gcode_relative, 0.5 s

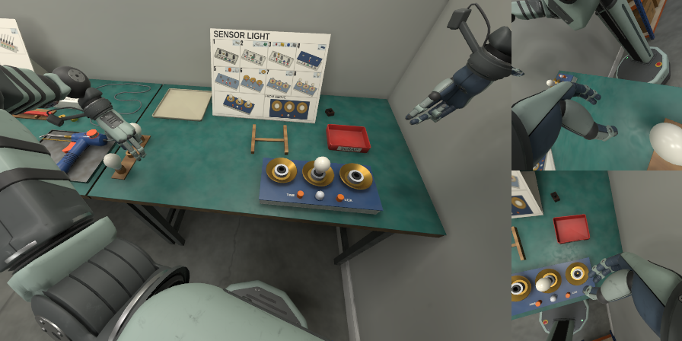R 578 -158 262, -42 55 -72, 58 -45 -68, 15, tips 12 25 104, 20 53 105, 5 53 105, -8 34 56. L 344 507 108, 1 0 -100, 17 99 0, 55, tips 13 -6 105, 20 -73 106, 5 -74 105, -8 -34 55. Base. Head 22 54. Camera 122 29 548, 54 22 -81, 37 -93 0

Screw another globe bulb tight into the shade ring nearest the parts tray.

T1 G91 G1 X0.0 Y0.0 Z0.0 A0.0 B0.0 C0.0 S15.4
T2 G91 G1 X-25.1 Y74.8 Z-16.0 A0.4 B-0.2 C8.6 S55.2
